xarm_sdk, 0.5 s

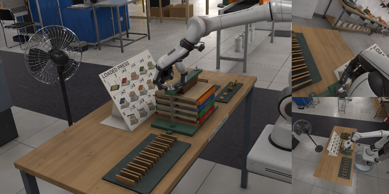R 531 169 202, -1 -1 -100, 80 59 -1, 14, tips 25 42 155, 25 90 157, 9 64 89, -14 60 80, -31 59 72. Base. Camera -132 1271 762, 53 -74 -41, -83 -56 -8
arm.set_servo_cartesian([531.3, 169.4, 202.4, -179.2, 0.0, 126.4])
arm.set_gripper_position(86)
arm.move_thumb(25.2, 41.7, 154.6)
arm.move_index(24.9, 89.9, 157.0)
arm.move_middle(8.8, 63.9, 88.9)
arm.move_ring(-14.1, 60.5, 79.8)
arm.move_little(-31.1, 59.3, 72.3)
base.move(0.0, 0.0, 0.0)

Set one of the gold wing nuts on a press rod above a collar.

arm.set_gripper_position(112)
arm.move_thumb(24.3, 38.6, 154.6)
arm.move_index(24.0, 94.8, 156.9)
arm.move_middle(8.8, 61.6, 104.1)
arm.move_ring(-14.0, 57.7, 91.6)
arm.move_little(-30.1, 55.8, 83.0)
